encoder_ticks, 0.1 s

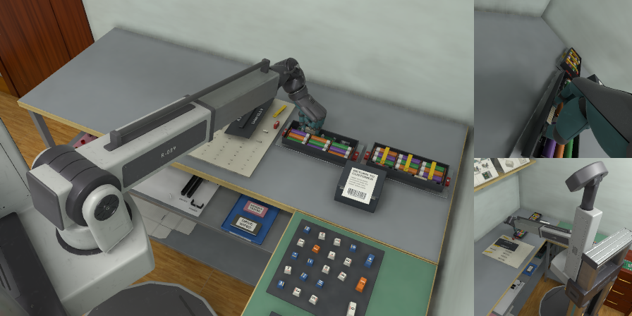R joints -14 78 281 -38 -78 85, 812 84 30, -10 -3 -99, 43 -90 -1, 14, tips 15 21 122, 15 68 123, 7 33 73, -8 29 66, -17 31 58. Torso joints 692. Base. Camera -8 -618 1030, 40 55 -73, 80 -60 -2
1885,2933,281,1620,1156,3016,14,15,21,122,15,68,123,7,33,73,-8,29,66,-17,31,58,692,0,0,2048

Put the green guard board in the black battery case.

1884,2932,282,1622,1156,3016,0,15,23,121,16,66,122,7,33,73,-8,29,65,-16,31,59,692,0,0,2048
